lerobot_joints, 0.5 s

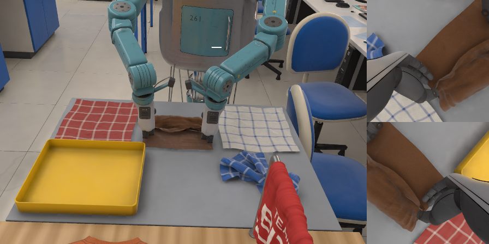R joints 82 11 -97 43 91 -80 25, 527 -140 34, -70 -9 -70, 70 9 -71, 23, tips 15 28 124, 21 66 126, 4 66 125. L joints 81 2 -94 41 88 -81 46, 516 47 35, -70 -8 -71, -70 -9 71, 23, tips 15 -28 124, 21 -66 125, 4 -66 125. Torso joints 309. Base. Camera 1446 62 685, -82 -8 -56, -13 99 5
{"right_j1.pos": 82.4, "right_j2.pos": 11.0, "right_j3.pos": -96.6, "right_j4.pos": 43.0, "right_j5.pos": 90.5, "right_j6.pos": -80.4, "right_j7.pos": 25.3, "right_grip.pos": 24, "right_thumb_x.pos": 15.2, "right_thumb_y.pos": 27.9, "right_thumb_z.pos": 124.2, "right_index_x.pos": 21.1, "right_index_y.pos": 66.2, "right_index_z.pos": 125.6, "right_middle_x.pos": 4.0, "right_middle_y.pos": 66.0, "right_middle_z.pos": 125.2, "left_j1.pos": 81.0, "left_j2.pos": 1.8, "left_j3.pos": -93.9, "left_j4.pos": 40.6, "left_j5.pos": 88.4, "left_j6.pos": -80.5, "left_j7.pos": 46.0, "left_grip.pos": 24, "left_thumb_x.pos": 15.0, "left_thumb_y.pos": -27.9, "left_thumb_z.pos": 124.4, "left_index_x.pos": 21.1, "left_index_y.pos": -65.9, "left_index_z.pos": 125.0, "left_middle_x.pos": 3.9, "left_middle_y.pos": -65.6, "left_middle_z.pos": 125.4, "t1.pos": 309.2, "forward.pos": 0.0, "left.pos": 0.0, "turn_left.pos": 0.0}

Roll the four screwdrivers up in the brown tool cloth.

{"right_j1.pos": 82.5, "right_j2.pos": 11.2, "right_j3.pos": -96.5, "right_j4.pos": 43.3, "right_j5.pos": 90.5, "right_j6.pos": -80.6, "right_j7.pos": 25.5, "right_grip.pos": 24, "right_thumb_x.pos": 15.3, "right_thumb_y.pos": 28.1, "right_thumb_z.pos": 124.2, "right_index_x.pos": 21.0, "right_index_y.pos": 66.8, "right_index_z.pos": 124.8, "right_middle_x.pos": 4.0, "right_middle_y.pos": 65.9, "right_middle_z.pos": 125.3, "left_j1.pos": 81.2, "left_j2.pos": 2.0, "left_j3.pos": -93.8, "left_j4.pos": 41.0, "left_j5.pos": 88.5, "left_j6.pos": -80.7, "left_j7.pos": 46.3, "left_grip.pos": 24, "left_thumb_x.pos": 15.1, "left_thumb_y.pos": -27.1, "left_thumb_z.pos": 124.0, "left_index_x.pos": 21.2, "left_index_y.pos": -65.7, "left_index_z.pos": 125.0, "left_middle_x.pos": 3.9, "left_middle_y.pos": -66.3, "left_middle_z.pos": 125.6, "t1.pos": 309.2, "forward.pos": -0.1, "left.pos": 0.2, "turn_left.pos": 0.0}
